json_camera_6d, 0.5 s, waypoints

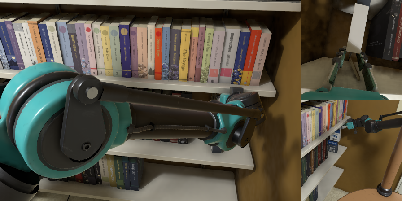R 260 -9 899, 7 -12 99, -100 -4 7, 34. Camera 722, 0 -84 -54
{"arm": {"position": [0.260, -0.009, 0.899], "rotation": [-0.034, 0.992, 0.125, -0.997, -0.043, 0.070], "gripper": 0.034}}

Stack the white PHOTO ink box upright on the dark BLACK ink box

{"arm": {"position": [0.255, -0.006, 0.908], "rotation": [-0.035, 0.991, 0.126, -0.997, -0.044, 0.070], "gripper": 0.074}}
